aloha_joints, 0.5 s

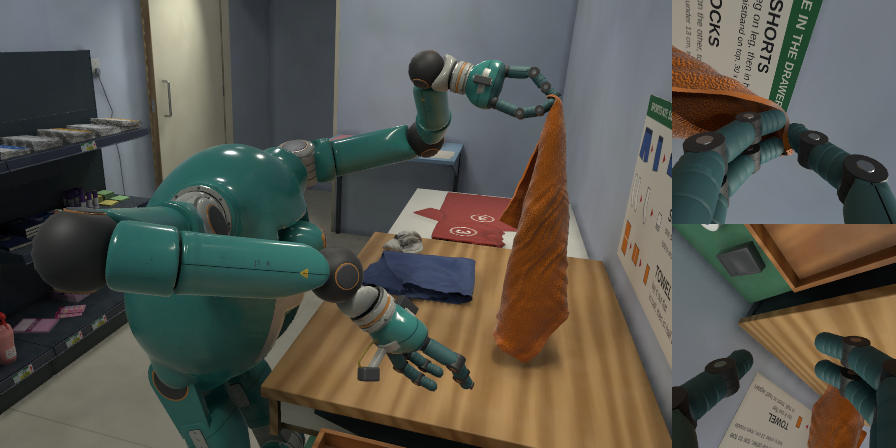R joints 42 108 -30 127 83 -35 -101, 486 -317 1019, 64 29 -71, -72 55 -42, 46, tips 0 -32 146, 12 31 147, -12 31 146. L joints 106 49 -36 107 -144 89 69, 594 76 1376, 97 -16 -17, 21 21 96, 0, tips 0 9 147, 12 -7 148, -12 -7 147. Torso joints 458. Base. Camera 512 -995 1476, -26 91 -33, 96 29 3
[1.842, 0.855, -0.631, 1.865, -2.505, 1.551, 1.207, 0.00, 0.000, 0.009, 0.147, 0.012, -0.007, 0.148, -0.012, -0.007, 0.147, 0.733, 1.880, -0.530, 2.220, 1.448, -0.610, -1.755, 0.36, 0.000, -0.032, 0.146, 0.012, 0.031, 0.147, -0.012, 0.031, 0.146, 0.458, 0.000, 0.000, 0.000]

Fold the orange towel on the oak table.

[1.833, 0.855, -0.634, 1.865, -2.508, 1.546, 1.209, 0.00, 0.000, -0.022, 0.129, 0.012, 0.016, 0.135, -0.012, 0.014, 0.136, 0.725, 1.713, -0.546, 2.300, 0.839, -0.493, -1.094, 0.36, 0.000, -0.032, 0.146, 0.012, 0.031, 0.147, -0.012, 0.030, 0.146, 0.459, 0.000, 0.000, 0.000]
